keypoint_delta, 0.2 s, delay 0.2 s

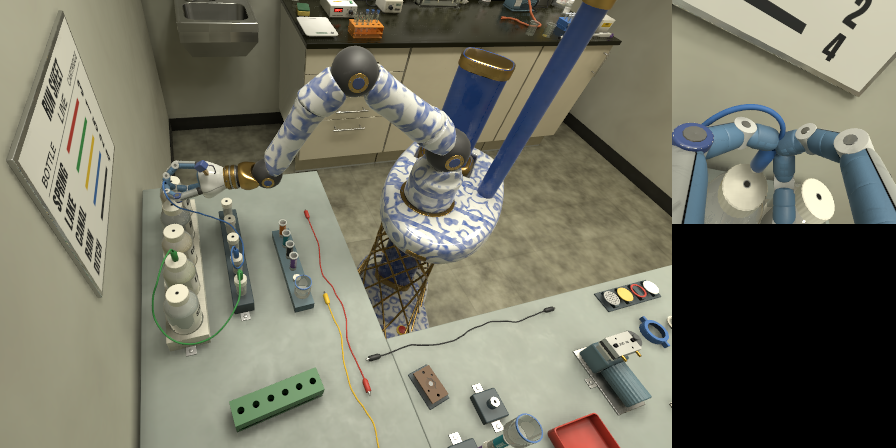R -335 673 678, -98 14 -15, -15 3 99, 0, tips 0 -13 132, 1 0 133, -10 6 132. Base. Camera 1706, 10 74 66, 99 -13 0

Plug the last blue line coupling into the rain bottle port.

R500509500501508506502507497t500503498i494497496m504498497 B500500500
